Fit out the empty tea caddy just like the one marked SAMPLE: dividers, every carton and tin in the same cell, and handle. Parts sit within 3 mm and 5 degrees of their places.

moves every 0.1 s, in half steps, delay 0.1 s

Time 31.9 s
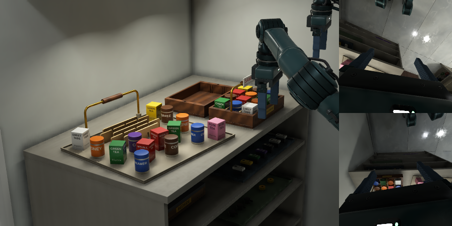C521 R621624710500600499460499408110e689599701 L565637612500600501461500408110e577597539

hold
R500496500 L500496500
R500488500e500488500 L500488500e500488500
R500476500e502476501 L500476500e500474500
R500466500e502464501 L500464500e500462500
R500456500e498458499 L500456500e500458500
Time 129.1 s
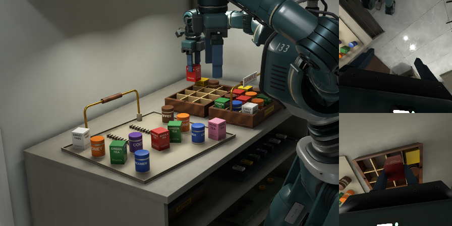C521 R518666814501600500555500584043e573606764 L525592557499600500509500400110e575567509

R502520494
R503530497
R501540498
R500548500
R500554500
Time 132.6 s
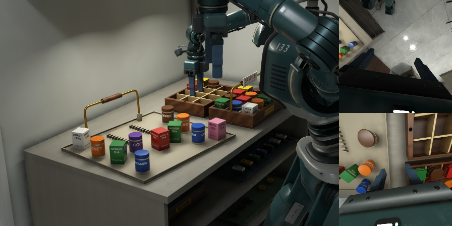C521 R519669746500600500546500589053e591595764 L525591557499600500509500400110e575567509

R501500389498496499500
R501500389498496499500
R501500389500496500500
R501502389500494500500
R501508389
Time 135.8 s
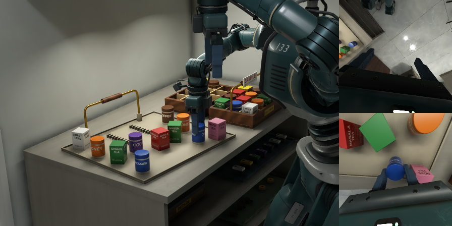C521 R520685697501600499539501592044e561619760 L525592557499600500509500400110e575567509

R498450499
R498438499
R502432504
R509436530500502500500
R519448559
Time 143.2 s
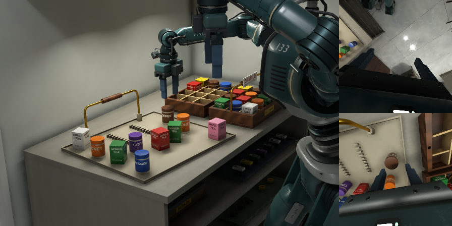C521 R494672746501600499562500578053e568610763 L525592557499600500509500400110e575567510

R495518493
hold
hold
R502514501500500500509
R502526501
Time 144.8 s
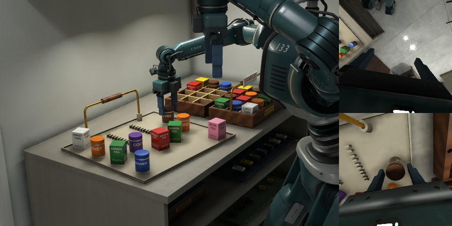C521 R493686744501600499562500578057e564615762 L525592557499600500509500400110e575567510

R500500500500500500460
R500500500500500500460
R500500500500500500490
R500498500500500500490
R500488500500500500490
R500476500
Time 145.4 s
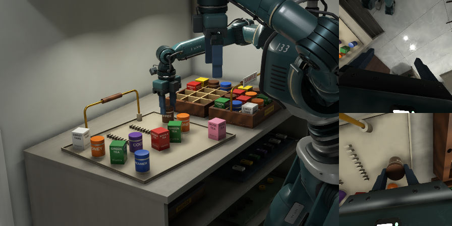C521 R493686744501600499562500578044e564615762 L525592557499600500509500400110e575567510

R500462500
R500450500
R501436498
R502432504
R510434529500498500500
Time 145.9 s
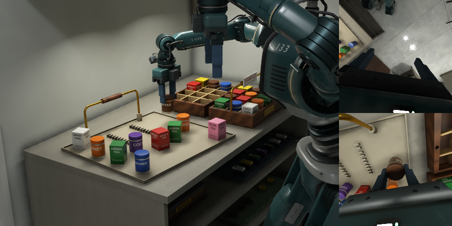C521 R493673744501600499562500578044e565613762 L525592557499600500509500400110e575567510

R518444556500496500500
R527460584500496500500
R531480601500496500500
R533492608500494500500
R535498609
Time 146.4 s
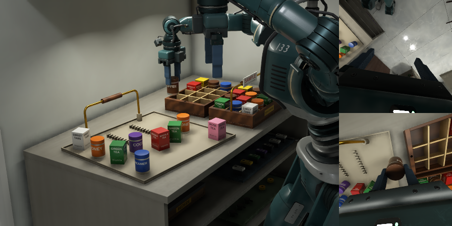C521 R498663764501600499559501580044e573607764 L525592557499600500509500400110e575567510

R533500608503496500500
R535500606503496500500
R535502606502494501500
R532504599
R524514574500496500500
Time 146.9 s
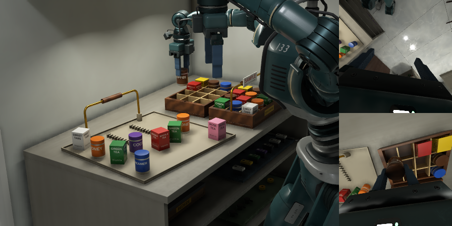C521 R507663792500600499556501583044e577604765 L525592557499600500509500400110e575567509

R514520545
R503516521
R501506506503500500500
hold
hold
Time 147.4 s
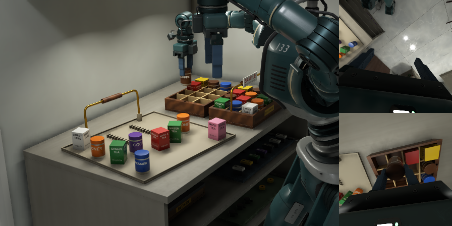C521 R510666801501600500554500584044e575605765 L525592557499600500509500400110e575567509

hold
hold
R498498499
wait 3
R498510499
R501522498
R501534498
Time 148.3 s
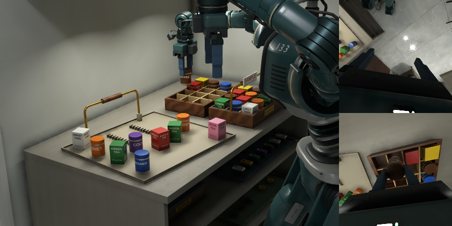C521 R509667801501600500555500584044e575605765 L525592557499600500509500400110e575567510

R500542500
R500550500
R500552500
R500546500
R500538500
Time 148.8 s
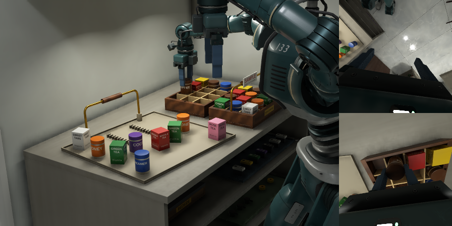C521 R510678801501600500555500584044e574607764 L525592557499600500509500400110e575567510

R500528500
R500520500
R500510500
hold
hold
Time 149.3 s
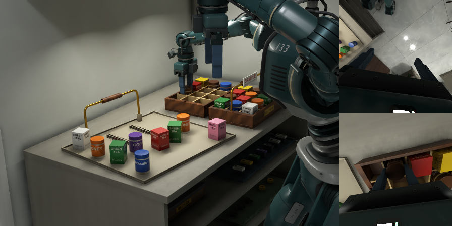C521 R510685800500600500555500584044e572609764 L525592557499600500509500400110e575567510

R500502500498500499510
R500502500498500499509
hold
hold
R500494500
R500482500
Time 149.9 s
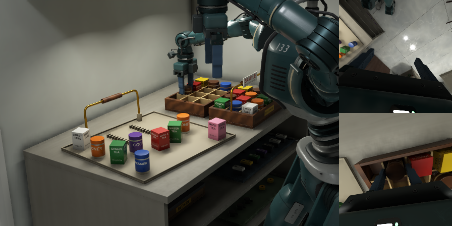C521 R510685800501600499555500584053e572610764 L525592557499600500509500400110e575567510

R500466500
R500452500
R493446486502500501500
R478448461500498503500
R464460437502496504500
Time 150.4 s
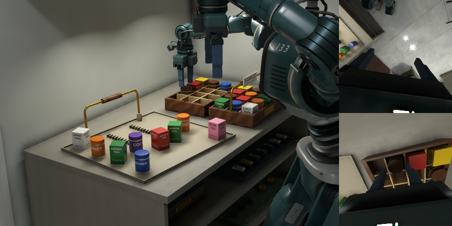C521 R509676800500600500555500584053e574607764 L525592557499600500509500400110e575567510

R454474418502498504500
R448488408502498504500
R445498403502496504500
R447500404502496504500
R447500404502496504500
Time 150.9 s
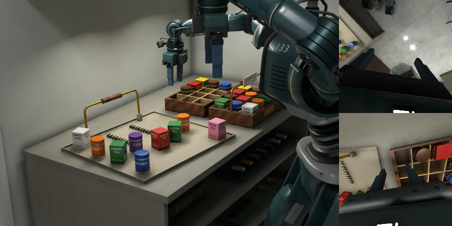C521 R497670778497600502552500585053e573607764 L525592557499600500509500400110e575567510

R447500407501496506500
R445502406501496506500
R445500406502496504500
R447500404502496504500
R448500406502496504500e442526476
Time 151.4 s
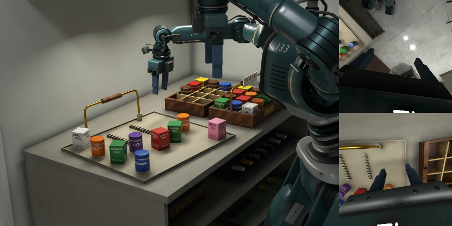C521 R483670753492600503549501587053e562615761 L525591557499600500509500400110e575567510

R448500406502498504500e440522472
R447500404503498505500
R447502407503496505500
R447502407502496504500
R447500407502496504500
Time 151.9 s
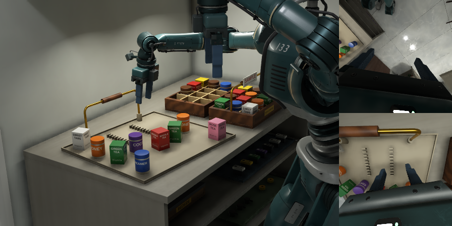C521 R470669728488599506546500589053e546622753 L525592557499600500509500400110e575567509

R447500404502496504500
R448500406502496504500
R447500404503496505500
R447498404502496507500
R447498404501496506500
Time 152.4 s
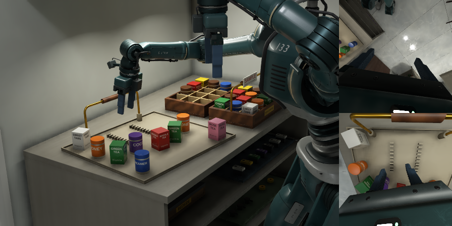C521 R456669703484598507543500590053e529626737 L525592557499600500509500400110e575567509

R447500407502496504500
R447504407503496505500
R450510410502496507500
R460518426
R476528454500498503500
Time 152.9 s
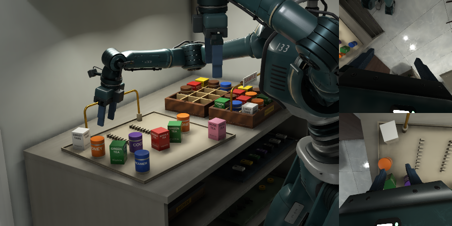C521 R442670678480598509540500592053e515626715 L525592557499600500509500400110e575567509

R488528480
R497516495502500501500
hold
hold
hold
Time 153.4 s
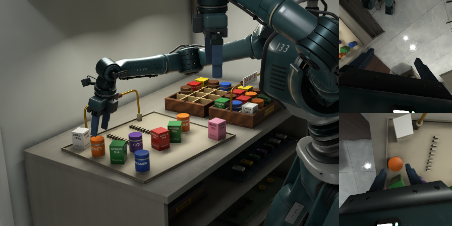C521 R439675671478597509540500592053e513627708 L525592557499600500509500400110e575567509

hold
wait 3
R499510502500500500509
R497520503
R496526502
R494526501
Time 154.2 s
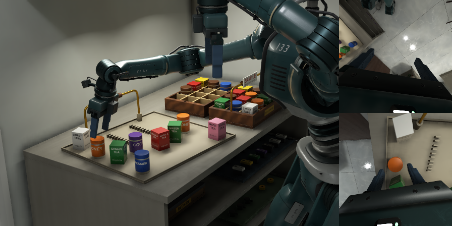C521 R439677672478597509540500592062e513627708 L525592557499600500509500400110e575567509

R493528502498500499500
R495530503
R495528503
R495522503
R496512502
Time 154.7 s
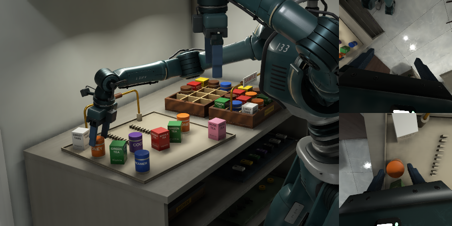C521 R437684672479597509540500592062e513630706 L525592557499600500509500400110e575567509

hold
hold
hold
R500500500500500500460
R500500500500500500460
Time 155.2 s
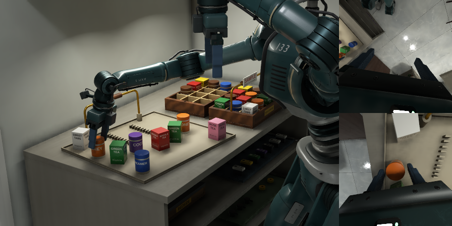C521 R437686672479597509540500592061e513630705 L525592557499600500509500400110e575567509

R500500500500500500460
R500500500500500500460
R500500500500500500490
R500500500500500500490
R500494500500500500490
R500482500
